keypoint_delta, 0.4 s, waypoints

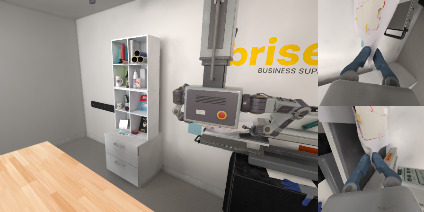R 743 468 1180, 17 41 90, 5 -91 41, 1. L 320 467 1420, 63 43 65, -32 90 -29, 1. Base. Camera 1671, 0 22 97, 100 -1 0

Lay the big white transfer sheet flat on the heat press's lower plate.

R496536459510479508509486502 L502534472510482504506489500 B500500500
